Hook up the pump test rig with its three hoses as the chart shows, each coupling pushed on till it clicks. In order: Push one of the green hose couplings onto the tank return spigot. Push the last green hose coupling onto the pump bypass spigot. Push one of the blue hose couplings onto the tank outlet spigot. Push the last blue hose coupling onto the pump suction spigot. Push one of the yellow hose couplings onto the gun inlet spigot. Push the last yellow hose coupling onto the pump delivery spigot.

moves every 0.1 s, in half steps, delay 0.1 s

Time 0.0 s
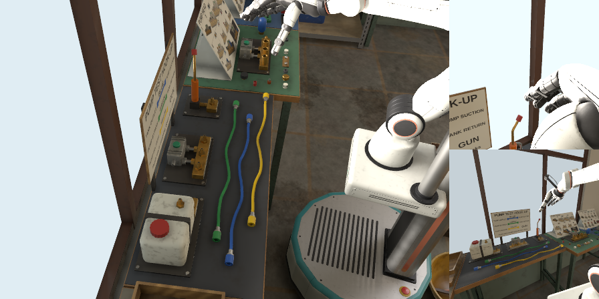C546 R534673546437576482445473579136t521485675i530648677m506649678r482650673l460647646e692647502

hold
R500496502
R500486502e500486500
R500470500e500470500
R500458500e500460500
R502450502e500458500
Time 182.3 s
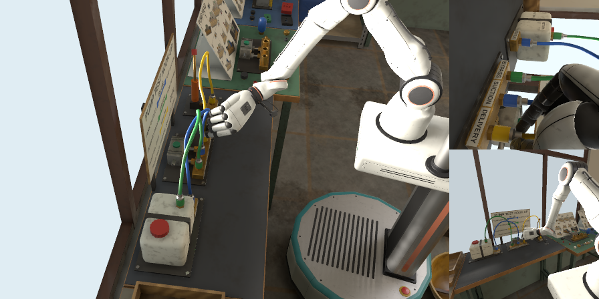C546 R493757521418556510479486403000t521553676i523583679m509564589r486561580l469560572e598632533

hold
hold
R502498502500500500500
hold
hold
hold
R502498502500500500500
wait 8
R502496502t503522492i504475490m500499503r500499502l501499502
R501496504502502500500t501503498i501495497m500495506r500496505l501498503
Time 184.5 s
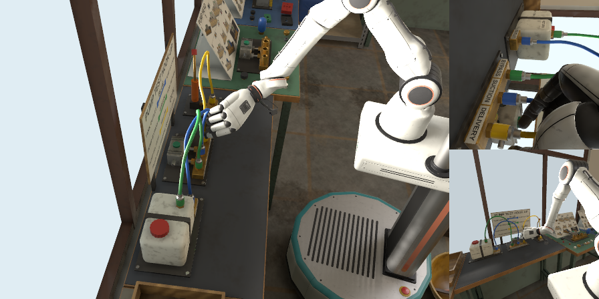C546 R493756522418557511478487403019t521538677i522595678m509561601r486557590l469556580e599631533

Ri500499500m500500503r500500503l500500502
Rm500501503l501500502
Ri500499500m500501502
R506498499r500500501l501499502
R510496500
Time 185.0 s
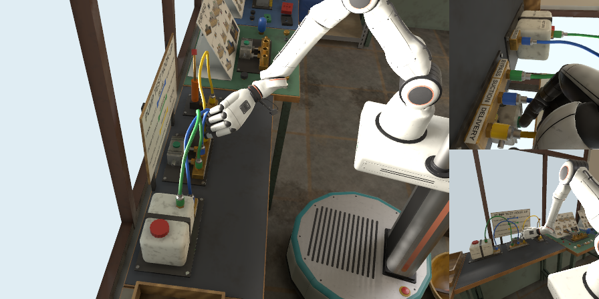C546 R493756522418557511478487403019t521538677i522595678m509562605r486557594l470556584e599631532

R520494498
R530492498
R538490496
R538486496
R530488498
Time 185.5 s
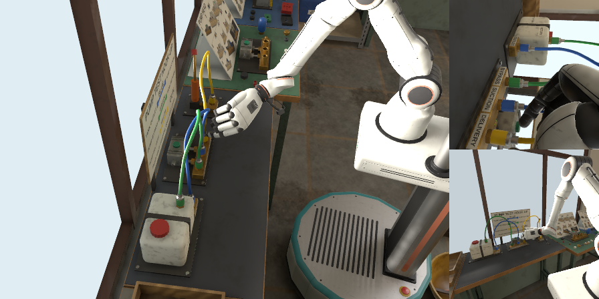C546 R501754521418557511478487403019t521538677i522595678m509562605r486557594l470555585e603627532

R520492498
R510496500
hold
hold
hold
hold
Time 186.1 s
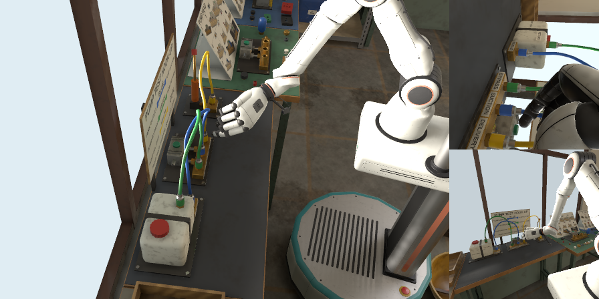C546 R503753521418557511478487403019t521538677i522595678m509562605r486557594l470555585e605626532

hold
R502498502
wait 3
R504498501
R509496502
R522494508501500496500
R535492513502498489500
R553490517503498485500
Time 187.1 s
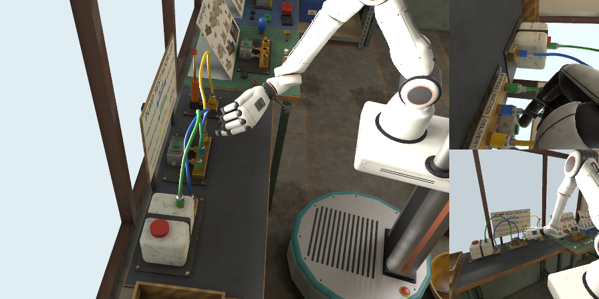C546 R509753523421561511479489403019t521538677i522595678m509562605r486557594l470555585e608623532

R562488522502500481500
R570488524504500479500
R571488526504500479500
R569488524504500479500
R564490523504500479500
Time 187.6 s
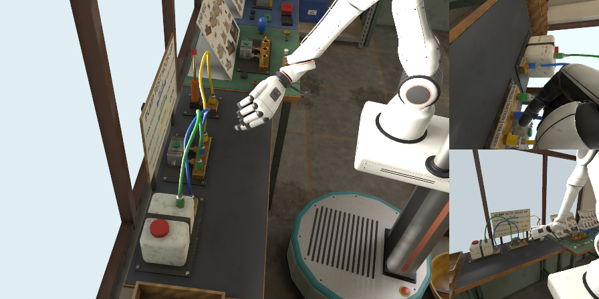C546 R526751529432572512478495403019t521538677i522595678m509562605r486557594l470555585e623615531

R555492519505502483500
R542494516503502485500
R526498509
R511498504501500496500
hold
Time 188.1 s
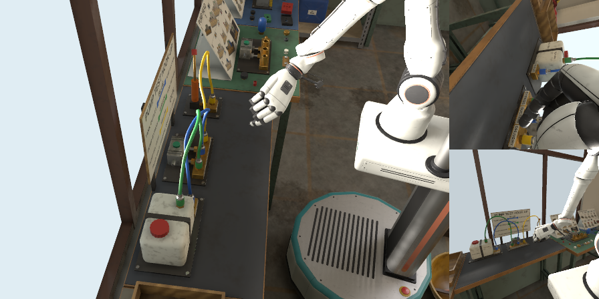C546 R536750532439578514477500403019t521538677i522595678m509562605r486557594l470555585e630612529

hold
hold
hold
hold
hold
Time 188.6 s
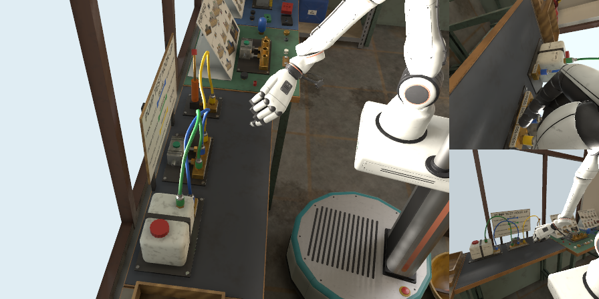C546 R536750532440578514477500403019t521538677i522595678m509562605r486557594l470555585e630612528

hold
hold
hold
hold
hold
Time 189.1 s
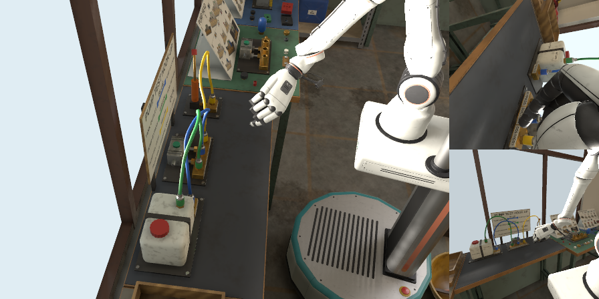C546 R536750532440578514477500403019t521538677i522595678m509562605r486557594l470555585e630612528

done
